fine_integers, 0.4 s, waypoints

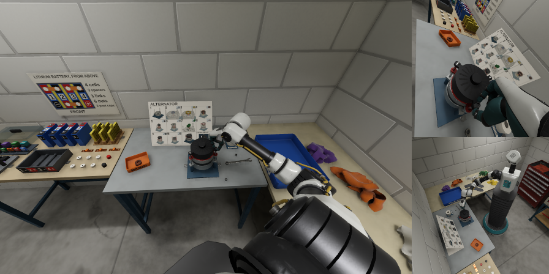R 459 -426 182, -1 -1 -100, 99 15 -1, 7, tips 15 31 125, 16 62 125, 7 44 67, -10 41 59, -22 40 53. Base. Head -37 41. Camera 58 -58 733, 60 -45 -66, -60 -80 0
45887,-42623,18198,-20428,-23798,239,697,1522,3101,12463,1576,6183,12528,659,4413,6678,-974,4067,5871,-2171,3971,5350,0,0,0,-6467,7218

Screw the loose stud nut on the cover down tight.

46020,-42607,18262,-10608,-29486,84,685,1536,3044,12473,1580,6267,12523,662,4309,7236,-967,3865,6248,-2127,3973,5714,-9,-6,-1,-6469,7212
